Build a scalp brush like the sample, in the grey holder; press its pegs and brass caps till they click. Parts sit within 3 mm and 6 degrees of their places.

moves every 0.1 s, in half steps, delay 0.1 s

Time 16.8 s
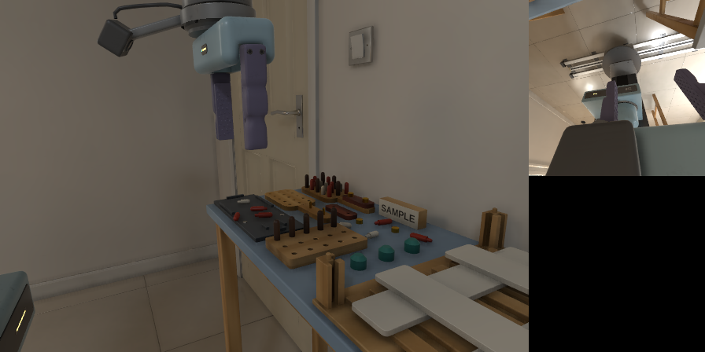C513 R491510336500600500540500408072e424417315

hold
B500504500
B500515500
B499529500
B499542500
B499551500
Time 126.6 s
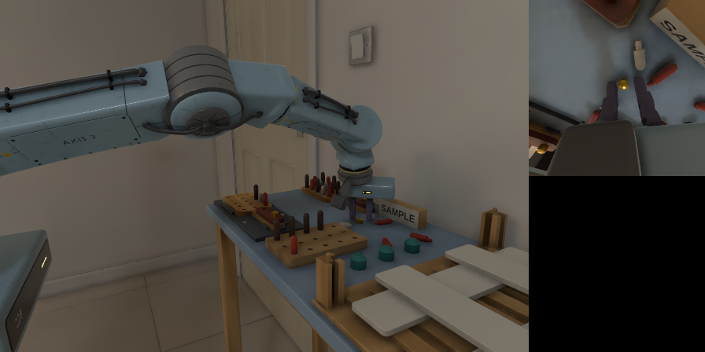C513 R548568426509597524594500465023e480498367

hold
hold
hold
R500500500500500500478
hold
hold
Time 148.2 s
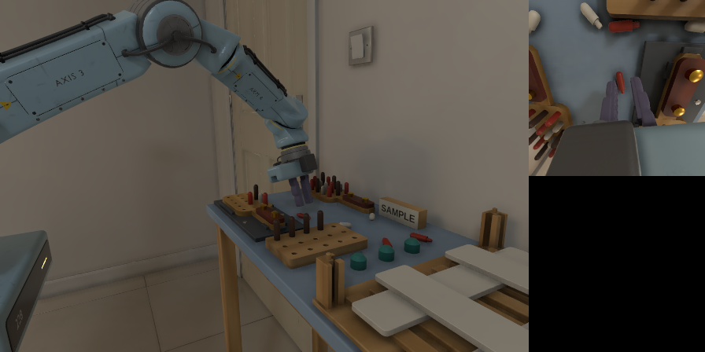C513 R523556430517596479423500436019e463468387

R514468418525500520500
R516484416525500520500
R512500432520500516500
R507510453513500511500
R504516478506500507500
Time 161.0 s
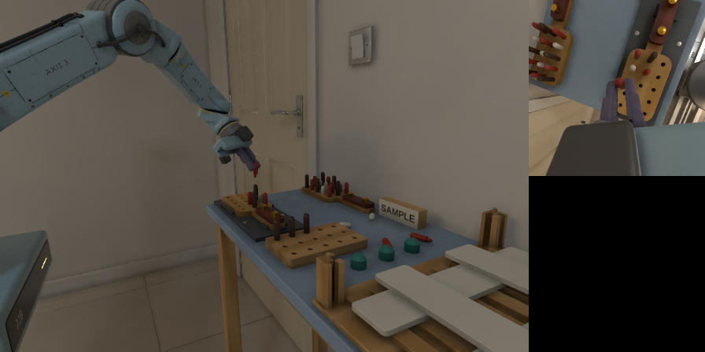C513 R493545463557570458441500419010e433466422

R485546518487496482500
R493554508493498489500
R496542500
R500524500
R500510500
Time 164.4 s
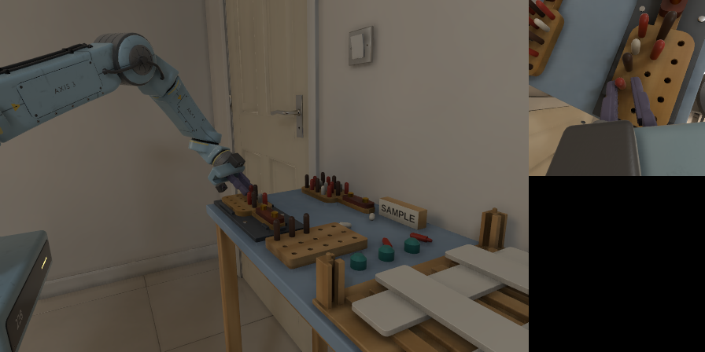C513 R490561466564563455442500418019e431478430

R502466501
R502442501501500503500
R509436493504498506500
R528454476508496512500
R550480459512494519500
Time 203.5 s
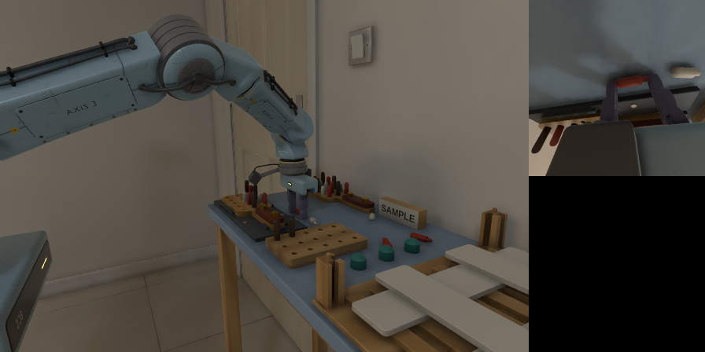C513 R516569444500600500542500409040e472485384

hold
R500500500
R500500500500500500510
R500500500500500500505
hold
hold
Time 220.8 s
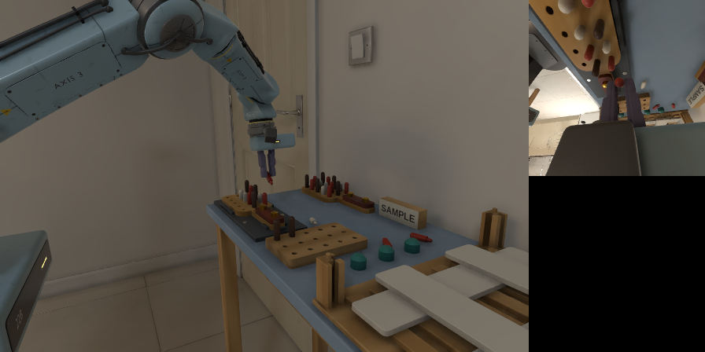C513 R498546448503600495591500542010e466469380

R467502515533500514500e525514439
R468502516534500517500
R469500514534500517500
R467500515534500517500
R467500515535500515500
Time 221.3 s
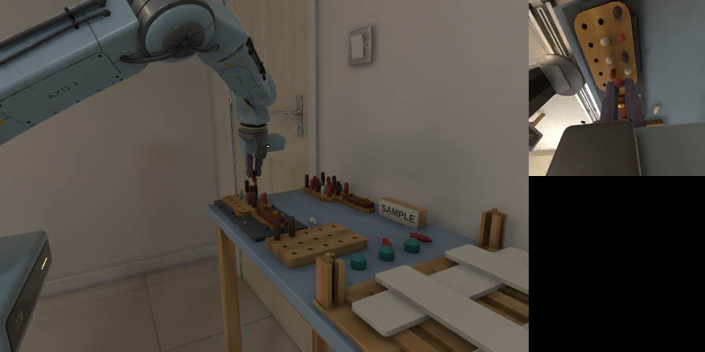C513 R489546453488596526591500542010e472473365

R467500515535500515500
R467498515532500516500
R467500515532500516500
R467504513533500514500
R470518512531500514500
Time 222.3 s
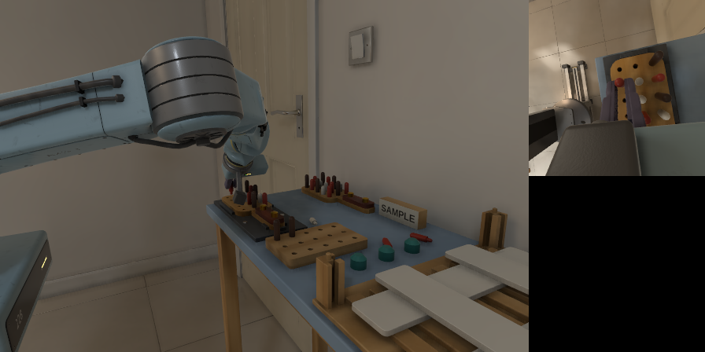C513 R476555458470571564591500542010e482498347

hold
hold
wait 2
R499508497
R499514497
R499516497502500501500
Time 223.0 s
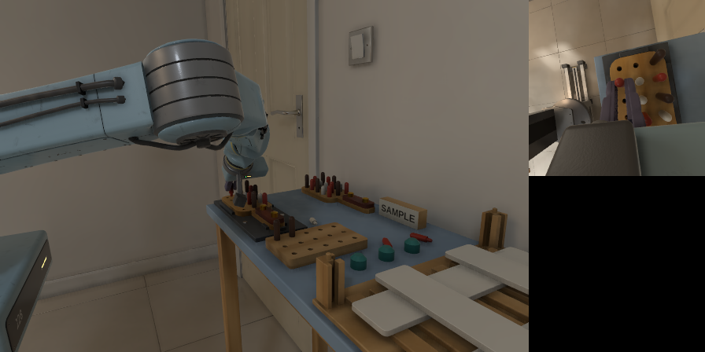C513 R476556458470571564591500542010e482499347

R500514500
R500514500498500499500
R499518502
R497522501496500500500
R497526501
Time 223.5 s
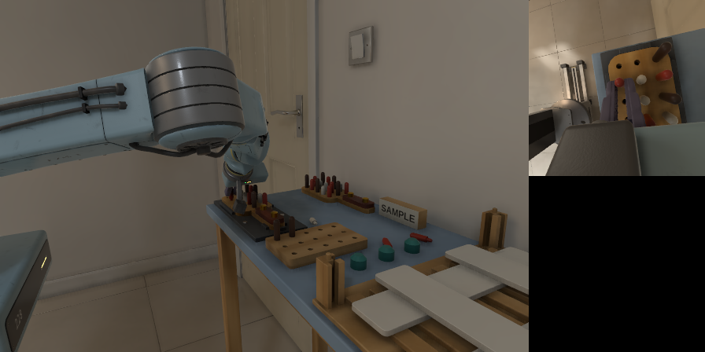C513 R476559458471570565591500542010e482501347

R497524501
hold
R498508499497500501500
R500502500500500500500
hold
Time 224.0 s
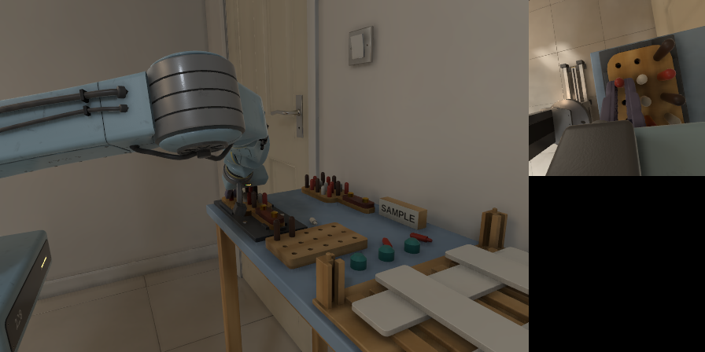C513 R476560458471570565591500541010e482501347

hold
R500502500500500500510
R500502500500500500505
hold
hold
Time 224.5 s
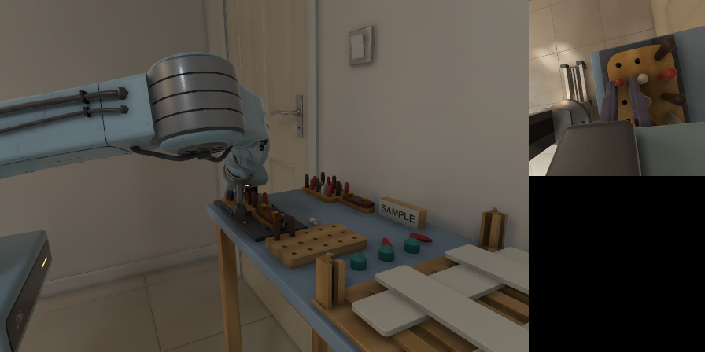C513 R476560458470570565591500541016e482502347

R500492500
R498480499
R502464490496500499500
R511446476491500497500
R521446455486500493500
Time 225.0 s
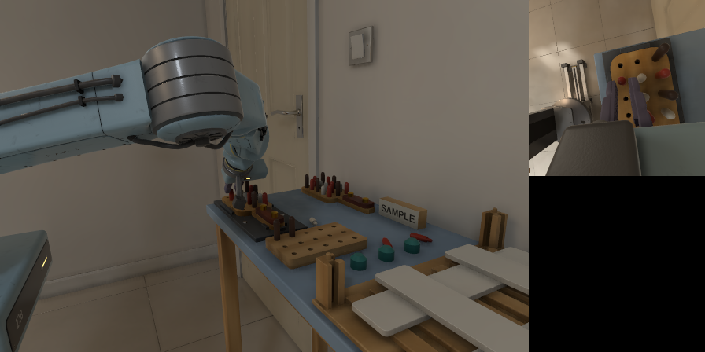C513 R476553456471573562591500541016e481494346

R530466430476500489500e480436467
R539486412471500487500
R541498407469500486500
R540502404467500486500
R541504402467498486500
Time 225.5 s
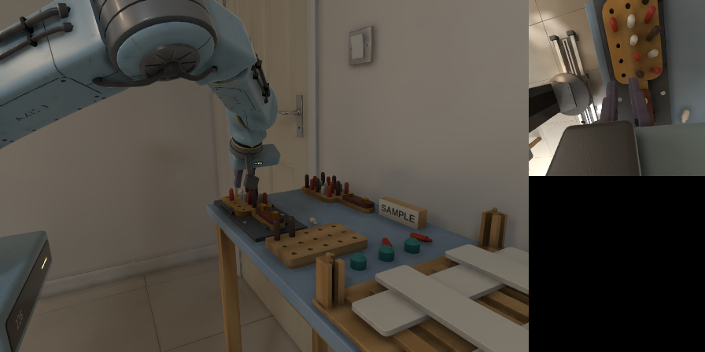C513 R486548433482589541591500541016e474477338

R543502403467498486500e474450484
R543502403467500486500e475456486
R541502407467500486500e477458493
R542502405467500486500
R538504414471500487500
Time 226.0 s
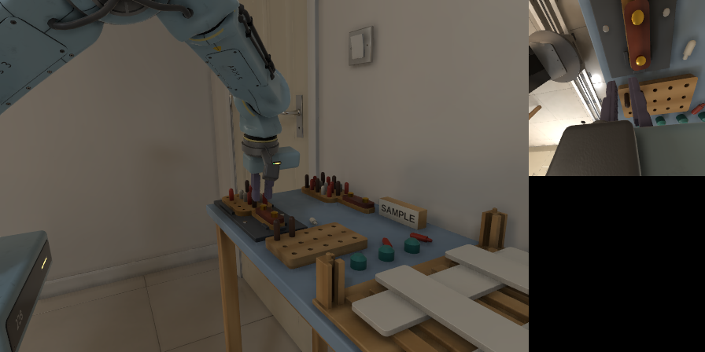C513 R498549407494599512591500541016e467464334

R529508434476500489500
R519514460486498493500
R508516484
R501512496498500499500
hold
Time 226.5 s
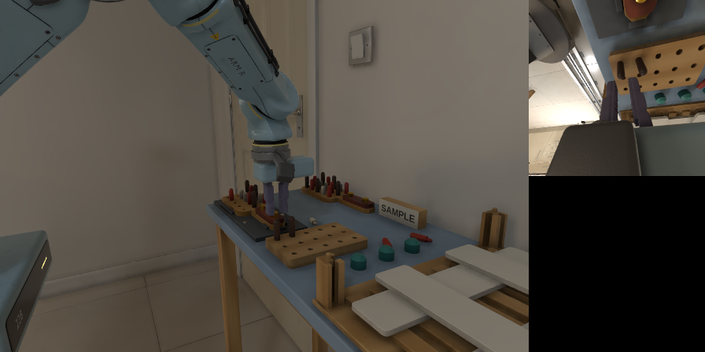C513 R502552397500600500591500542016e466462335

hold
hold
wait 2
R500512500
R500522500
R500526500
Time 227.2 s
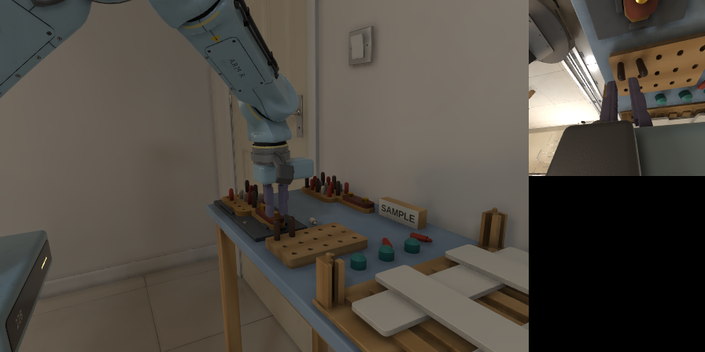C513 R502554397500600500591500542016e467463335

R501524498e511518500
R503520499e509516499
R502514501e506510502
Re504504501
hold
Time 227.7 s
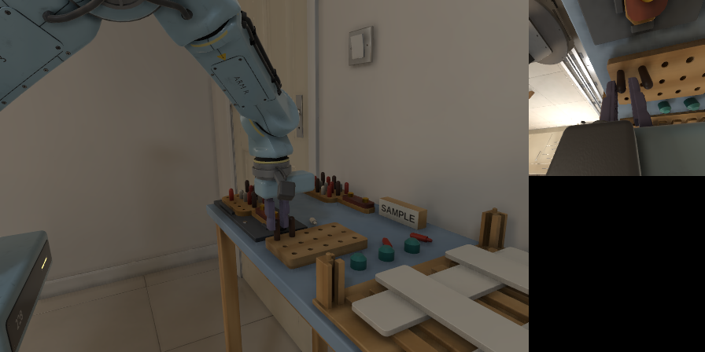C513 R503559397500600500591500542016e469466335

R500500500
hold
R500500500498500499485
hold
hold
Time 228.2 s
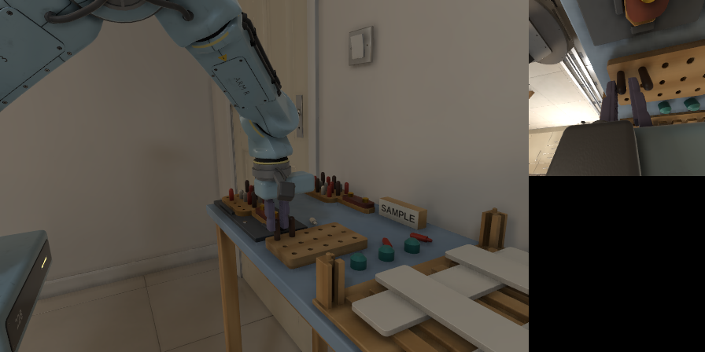C513 R503559397500600500591500542012e469466336

hold
hold
hold
R500498500
R500486500
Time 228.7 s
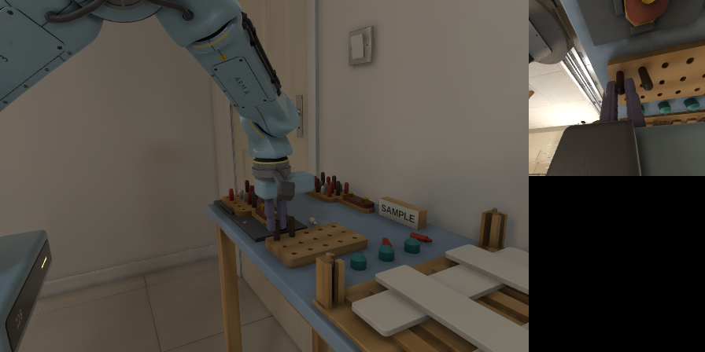C513 R503559397500600500591500542010e469466336

R499470504
R493460519
R483458539
R470472568e497490542
R462490590e506504558
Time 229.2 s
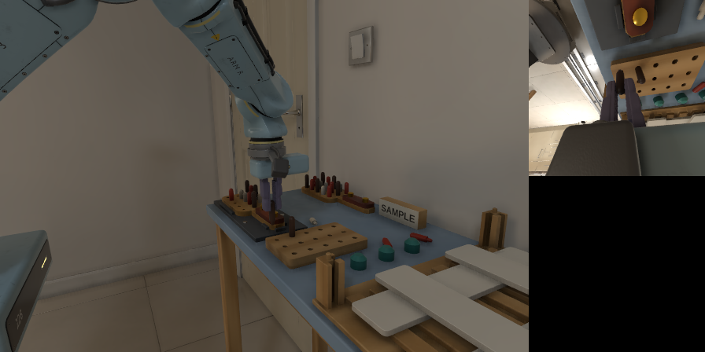C513 R499550405500600500591500542010e466461341

R459500600
R455500603
R455500603
R456502601502500501500e502514575
R456500601e502520575
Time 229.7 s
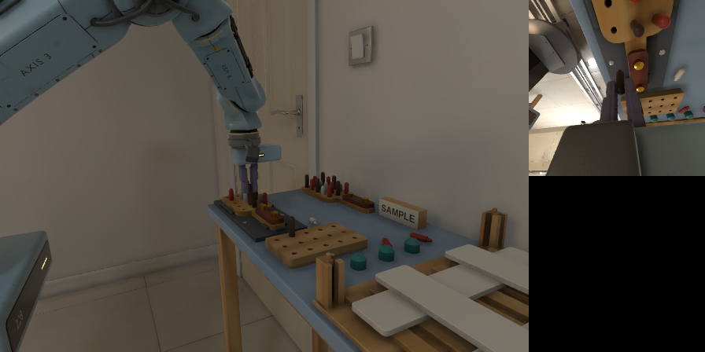C513 R485550436500600500591500542010e467463363

R459500598
R466506579
R474512559
R489514530
R496516511
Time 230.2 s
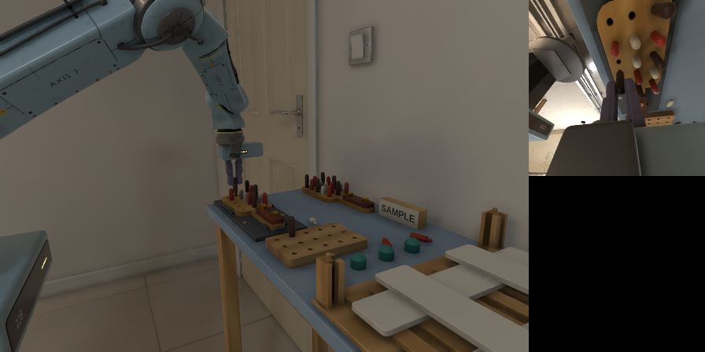C513 R479552452500600500591500542010e466468379

R500512500
hold
hold
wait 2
R501506498
R501512498
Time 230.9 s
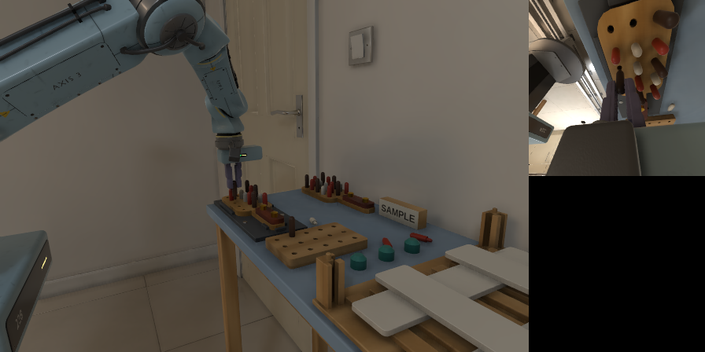C513 R479554452500600500591500542010e467469379

R501514498
R500514500
R500516500
R498518499
R499524497e508518501
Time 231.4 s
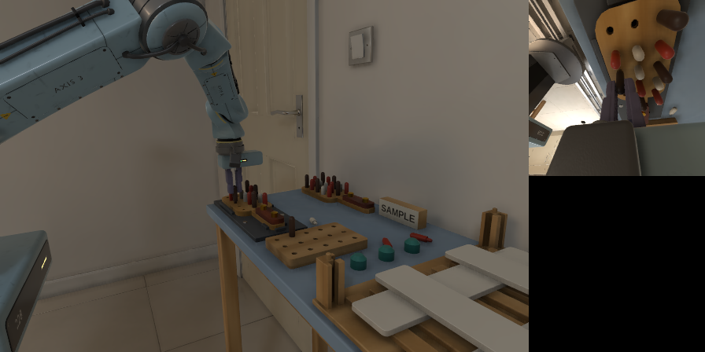C513 R479557452500600501591500542010e467470379

R499528497497500501500e510520502
hold
hold
R501508498
R501500498500500500500
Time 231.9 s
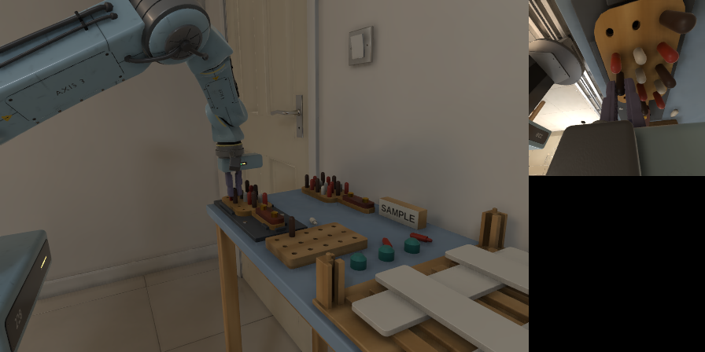C513 R479559452500600500591500542010e468472380

hold
R500498500
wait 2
R500498500500500500510
R500500500500500500505
hold
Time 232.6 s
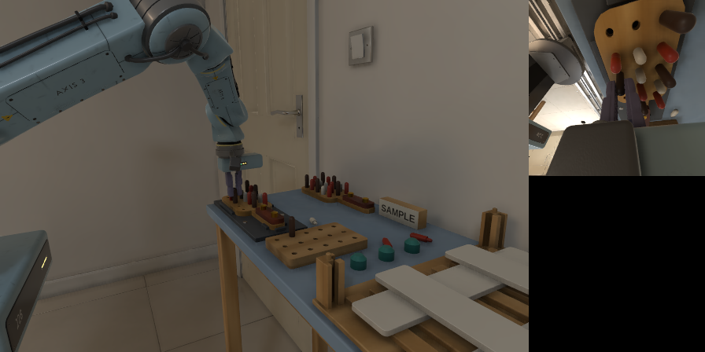C513 R479558452500600500591500542018e468471379

hold
R500498500
R500486500
R500470500
R503454497498502499500
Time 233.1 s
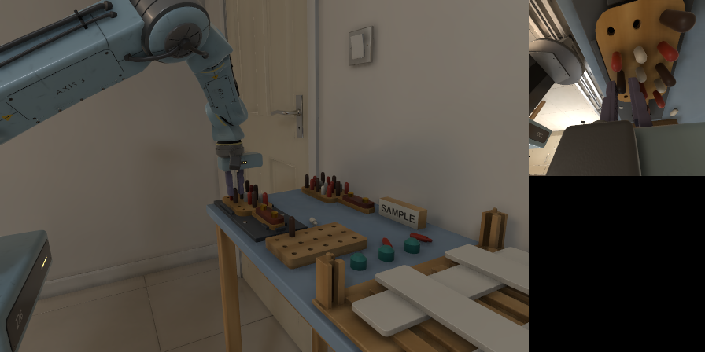C513 R479555452500600500591500542016e467469379

R512446492493502497500
R533460480485506494500
R554482471476508489500
R565496462470510489500e491506531
R568498461468512488500e493514536
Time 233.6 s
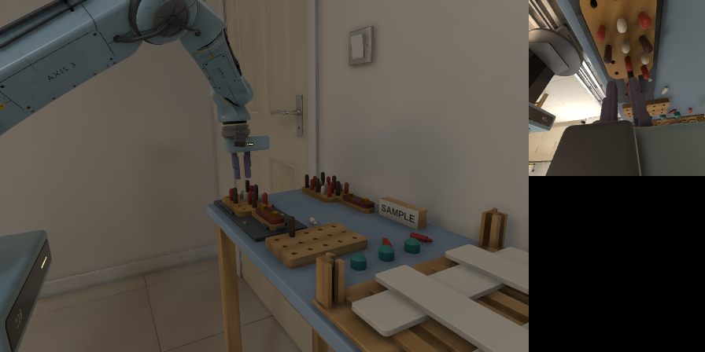C513 R489547446506598483593500536016e463465383

R571500458466512487500e493518542
R571498458464510487500e493524547
R570498460464510489500
R570504460466512489500
R568520461465512491500
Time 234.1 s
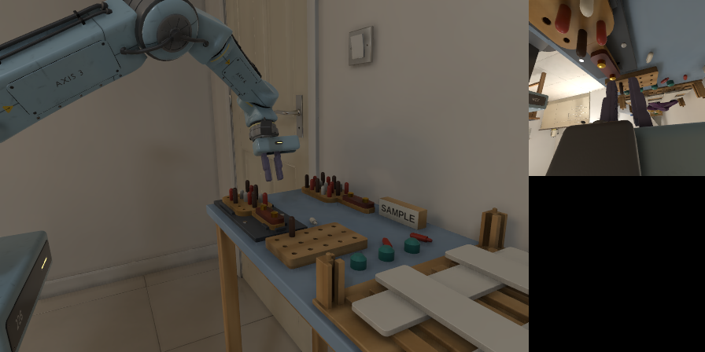C513 R508547435513587452597500526016e462472395

R568540459465510491500
R559558467469508493500
R549566471474508495500
R529556485484504496500
R511536493
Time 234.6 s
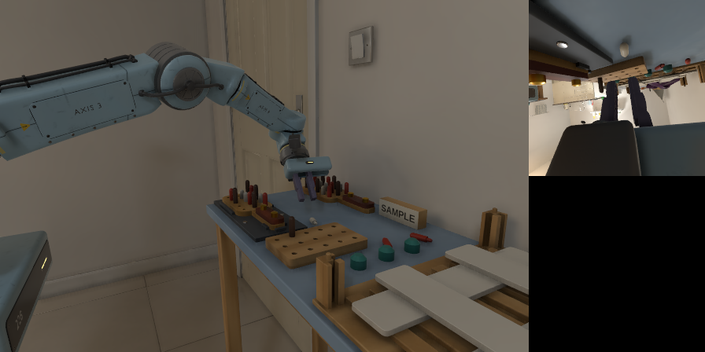C513 R523560426512572432598500517016e463495407

R503516497498500499500
hold
hold
hold
hold
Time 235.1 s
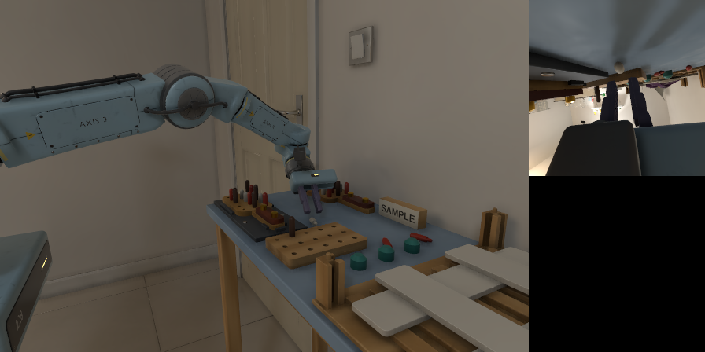C513 R523563426512571430598500517016e463498407

R500508500
R498514499
R499520502
R500518500
R502516501499500497500
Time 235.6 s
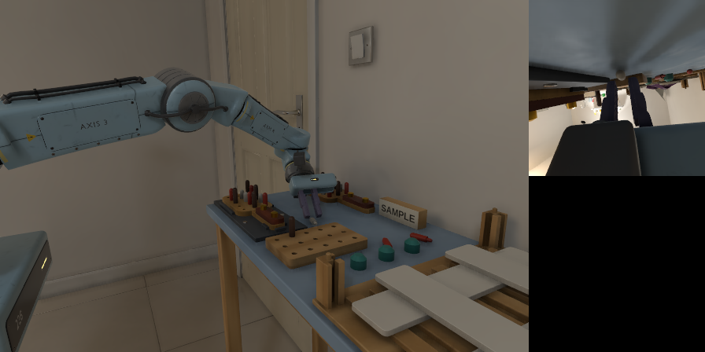C513 R523566426512571430598500517016e464500408

R504510501
R502506501500500500500
hold
hold
hold
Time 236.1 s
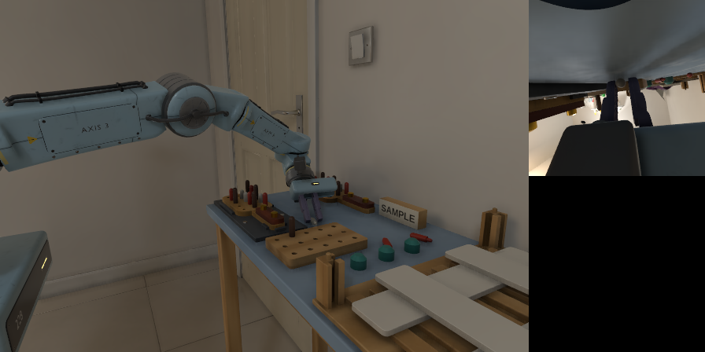C513 R524568426513570430598500517016e464501408

R500500500500500500485
hold
hold
hold
hold
hold
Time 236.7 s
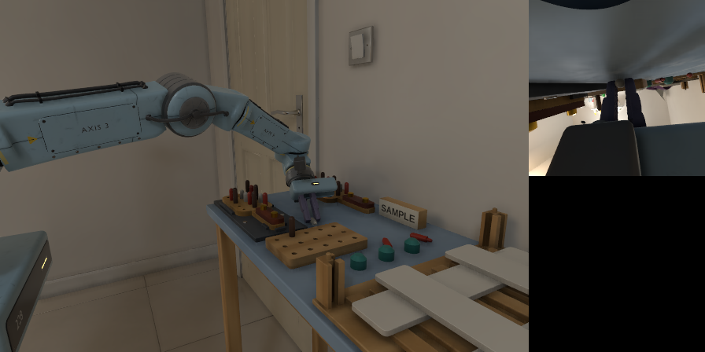C513 R524568426513570430598500517010e464501408

R500492500
R500476500
R495456502506502500500
R485434507516504502500e503428469
R478424509524504505500e504414455
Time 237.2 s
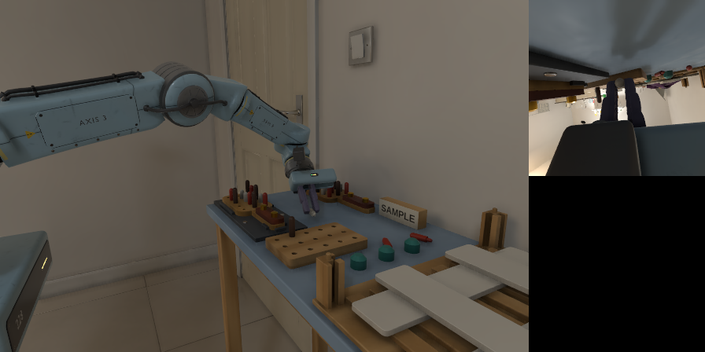C513 R522559427511574434599499516010e464492405

R470424512532504506500e504408444
R464444516537506505500
R464466516538508506500
R464490516538508506500
R466500517537506505500
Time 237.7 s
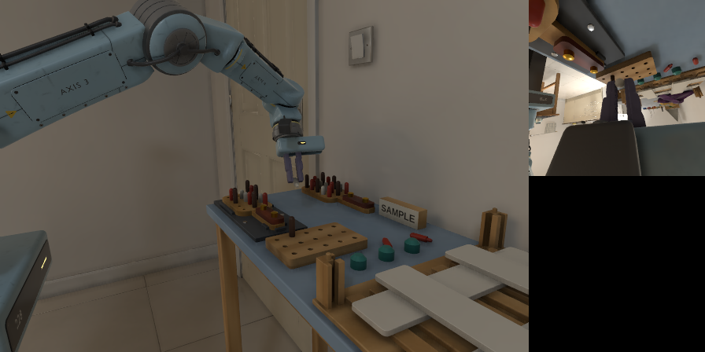C513 R512546431504593465600499510010e465472388

R464502516537506503500
R464504516539506504500
R466502517537506503500
R468502518538506501500e513492430
R466502517538506501500e515496426
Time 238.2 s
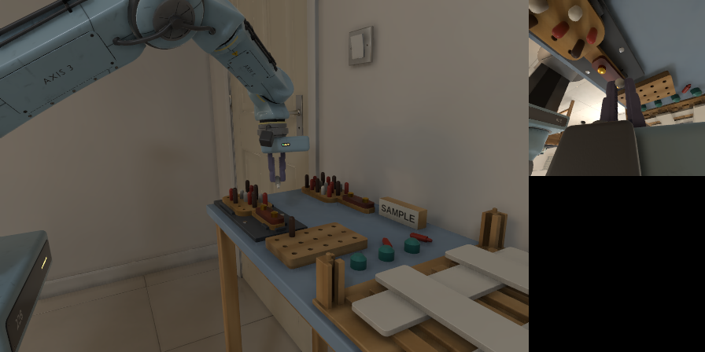C513 R503546436501600496600499505010e468466370

R466500517540508502500
R465500519538506501500
R466500517538506501500
R468500518538506501500
R467500515539506499500
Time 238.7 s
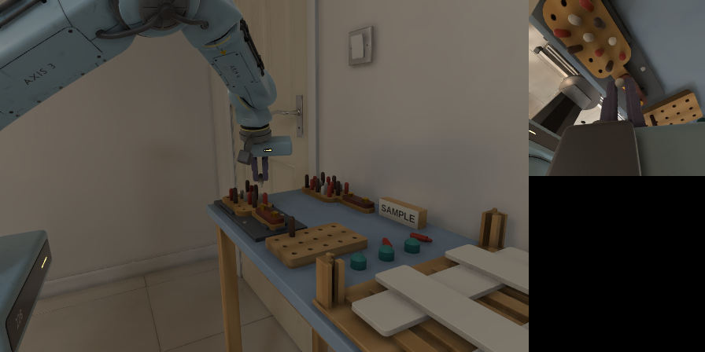C513 R493546441501594535600500498010e470466353

R466498517539506499500
R466498517539506499500
R468502516537506497500e500504466
R471506515536506496500
R476512512529504498500
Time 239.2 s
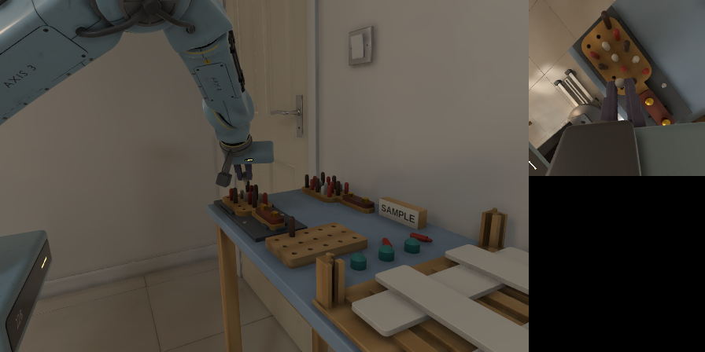C513 R484546445505578562600499492010e470466343

R484520509517502500500
R492528505508502501500e475460555
R495526502504502500500e459440583
R495520502504500500500e459446583
R498520499504500500500e471470566
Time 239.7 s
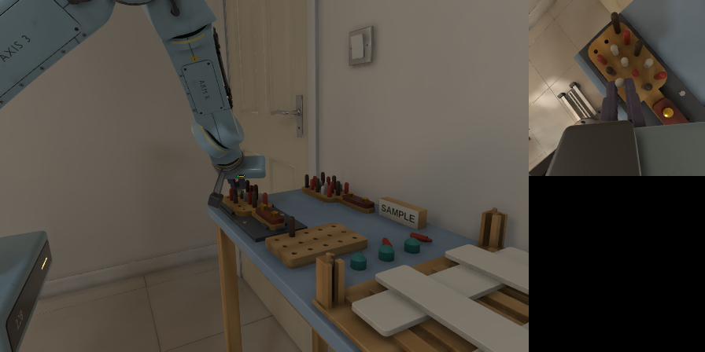C513 R481553446506571570600501491010e462455358

R500524500503500499500
R500522500
R500514500
hold
hold
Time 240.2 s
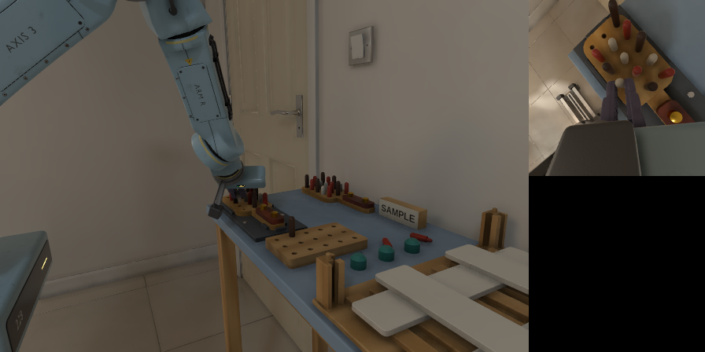C513 R481557446507571570600500491010e461455365

hold
hold
R500506500
R501514498
R500516500
R500514500
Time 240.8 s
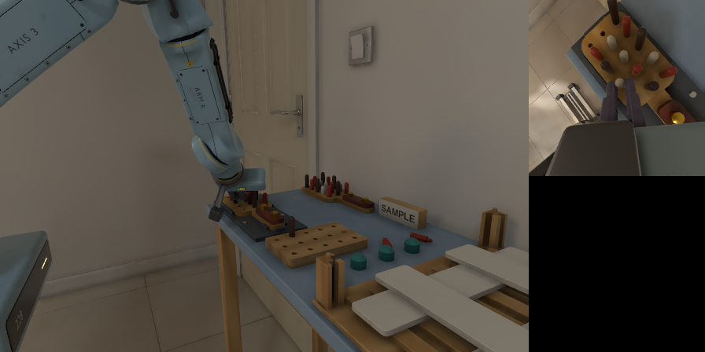C513 R481559446506571570600500491010e462456366

R500516500
R500518500499500502500
R498520499497502503500
R498524499494502504500
hold
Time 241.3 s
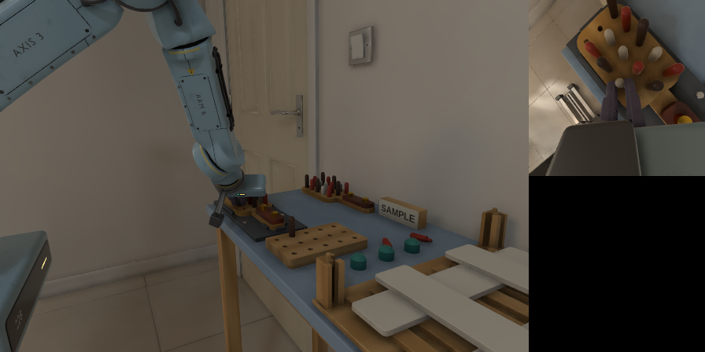C513 R481562446507571570600501490011e462458368

R498516499
R498512499499500502500
R500506500500500500500
R500506500500500500500
hold
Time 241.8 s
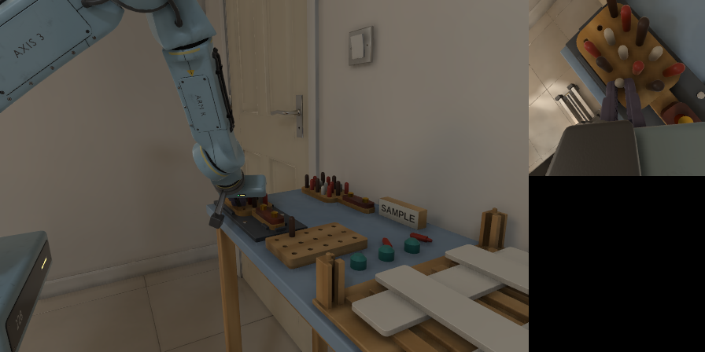C513 R481562446507570571600500490010e462458368

hold
R500500500500500500500
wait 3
R500500500500500500510
R500500500500500500505
hold
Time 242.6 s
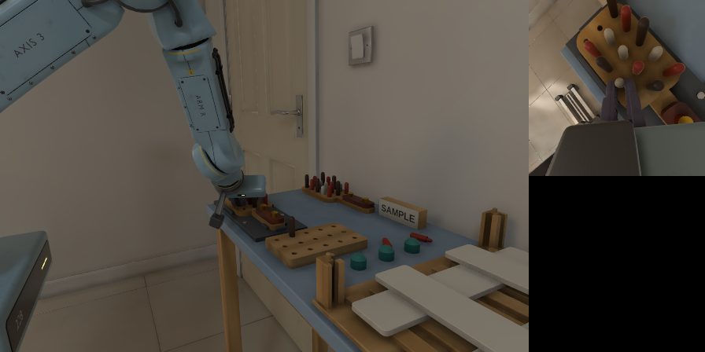C513 R481562446507570571600500490016e462457368

R500490500
R498478499
R498456499
R500438500
R509446493497500501500e497488445
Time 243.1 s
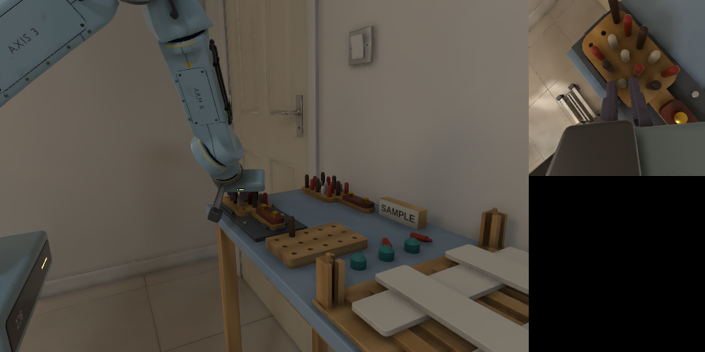C513 R481555446507570571600500490016e460453362

R519472488496500500500e500496466
R525490486
R523492485496500499500
R520490486496500500500
R535494475493500502500
